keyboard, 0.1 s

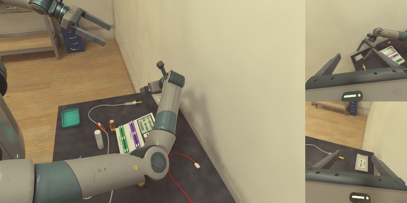R 9 600 869, -29 62 73, 92 -2 38, 128. L -202 325 870, 87 50 5, -1 11 -99, 128. Base. Camera 708, 0 62 78, 100 0 0

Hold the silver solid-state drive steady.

R> d1 f5 s1 k1
